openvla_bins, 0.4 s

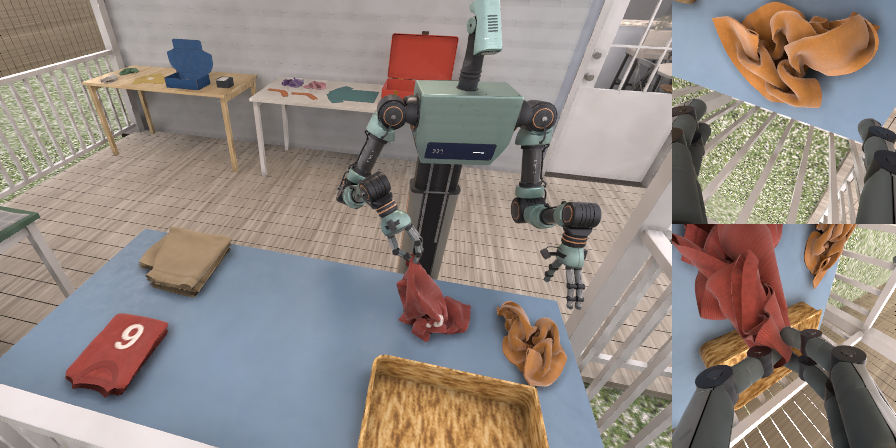R 227 97 1043, 49 87 4, 79 -43 -44, 0, tips 0 -7 146, 12 4 147, -12 3 147. L 660 194 1060, -2 94 35, 5 -35 94, 126, tips 0 75 145, 12 -74 146, -12 -74 147. Base. Camera 1761, 1 -81 -59

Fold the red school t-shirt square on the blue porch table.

119 107 99 141 183 131 0 128 128 128 128 128 128 128 128 128 128 128 128 128 128 128 255 128 128 128 128 128 128 128 128 128 128 128 128
